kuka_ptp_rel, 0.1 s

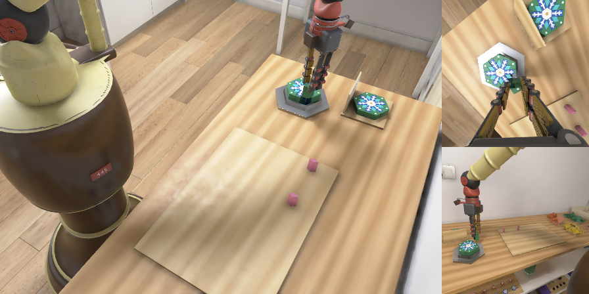R joints -56 40 24 65 -1 52 162, 433 596 115, 0 -1 -100, 96 -27 1, 27. Torso joints 254. Camera 855 -209 773, -47 48 -74, 71 70 1

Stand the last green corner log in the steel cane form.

PTP_REL {A1 -0.10, A2 0.16, A3 -0.03, A4 -0.14, A5 0.00, A6 0.01, A7 0.09}
GRIP(0.0)
